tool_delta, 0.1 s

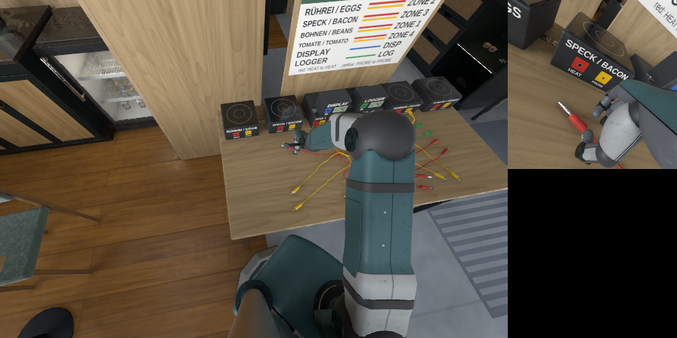R 193 759 520, -10 99 1, 14 0 99, 14, tips 17 27 106, 17 67 108, 6 44 75. Base. Head 42 62. Camera 1579, 0 88 47, 100 0 0

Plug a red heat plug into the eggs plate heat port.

R511501513500500499499t500500500i500499500m500500500 B500500500 E499500
